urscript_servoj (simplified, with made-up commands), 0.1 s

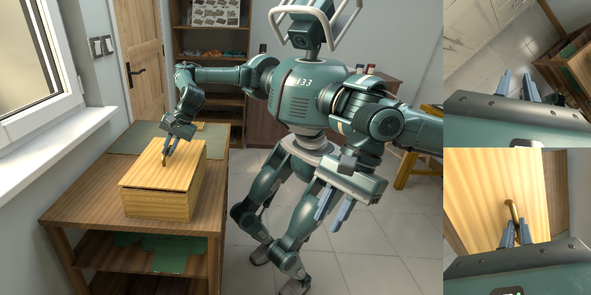R joints 92 34 -90 106 -115 91 20, 517 -136 164, 42 -15 -90, 69 -58 42, 11. L joints 109 90 -94 126 -93 86 -143, 384 380 217, 34 1 -94, 1 -100 -1, 26. Torso joints 326. Base. Camera 761 559 578, -49 -73 -49, -84 55 1
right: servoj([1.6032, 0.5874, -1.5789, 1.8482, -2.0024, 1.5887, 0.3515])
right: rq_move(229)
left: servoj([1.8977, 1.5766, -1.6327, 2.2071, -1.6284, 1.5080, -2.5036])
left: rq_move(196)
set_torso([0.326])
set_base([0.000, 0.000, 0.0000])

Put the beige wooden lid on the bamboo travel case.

right: servoj([1.5989, 0.5843, -1.5810, 1.8489, -2.0076, 1.5893, 0.3603])
right: rq_move(255)
left: servoj([1.8976, 1.5775, -1.6327, 2.2079, -1.6284, 1.5078, -2.5038])
set_base([0.000, 0.000, -0.0005])
